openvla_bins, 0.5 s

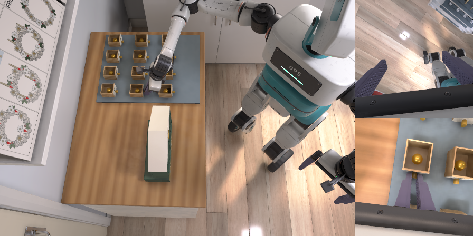R -146 -129 1416, -34 35 87, 2 -92 38, 11. L 446 202 921, 3 39 92, -65 -69 31, 128. Base. Camera 2126, -3 -39 -92

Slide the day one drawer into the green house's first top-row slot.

129 120 107 128 128 128 0 128 128 128 128 128 128 255 128 128 128
